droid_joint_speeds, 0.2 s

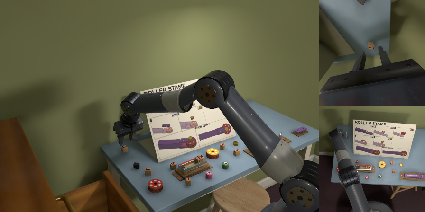R joints -5 57 50 -15 52 29, 746 14 78, 39 -17 -91, 30 95 -5, 39. Torso joints 429. Base. Camera -54 778 743, 57 -70 -42, -78 -63 0

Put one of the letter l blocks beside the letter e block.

[0.08, 0.33, -0.36, -0.01, -0.01, 0.34, 0.65, 0.000, 0.000, 0.000, 0.00]
